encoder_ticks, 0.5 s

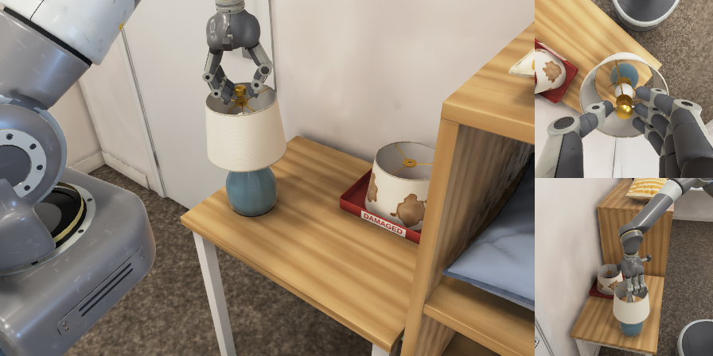R joints 15 51 44 87 -58 68 -94, 660 149 336, 0 0 -100, -43 90 0, 36, tips 0 -31 176, 30 27 178, 0 28 178, -30 27 178. Torso joints 908. Camera -105 -438 786, 66 46 -59, 53 -85 -7
2220,2629,2550,3042,1386,2821,975,36,0,-31,176,30,27,178,0,28,178,-30,27,178,908

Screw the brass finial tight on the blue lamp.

2288,2696,2679,3042,1237,2897,358,36,0,-31,176,30,27,177,0,29,178,-30,27,178,908
